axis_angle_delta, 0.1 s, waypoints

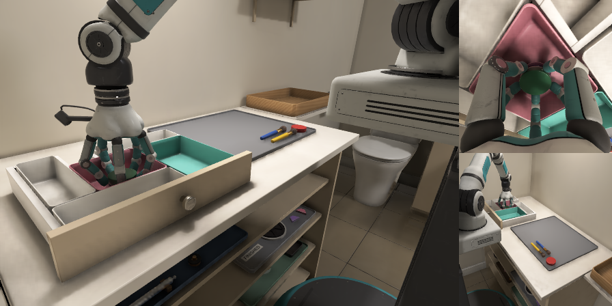R 470 466 842, 0 0 -100, -19 -98 0, 55, tips 0 -35 146, 33 -11 146, 21 29 146, -21 29 146, -34 -11 146. Base. Camera -16 703 1103, 59 -71 -38, -76 -65 4

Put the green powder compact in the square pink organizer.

position: 0.0 0.0 0.0; gripper: 5.7; thumb: 0.0 0.0 0.0; index: 0.0 0.0 0.0; middle: 0.1 0.1 0.0; ring: -0.1 0.1 0.0; little: -0.1 0.0 0.0
base: 0.0 0.0 0.0
